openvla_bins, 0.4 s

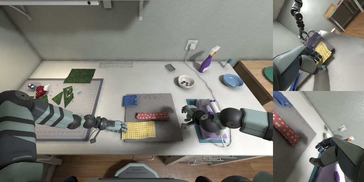R 271 138 636, 0 55 84, 0 -84 55, 33, tips 12 16 104, 18 63 105, 3 62 105, -11 62 102. L -85 238 673, 39 56 73, -92 26 29, 25, tips 13 -21 105, 18 -59 105, 3 -58 106, -11 -59 102. Base. Head 0 52. Camera 817, 0 -61 -79

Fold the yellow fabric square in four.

128 128 128 128 128 128 107 128 128 128 128 128 128 128 128 128 128 128 128 131 127 128 129 139 119 35 129 119 126 127 133 127 128 131 127 128 132 128 128 128 128 128 128
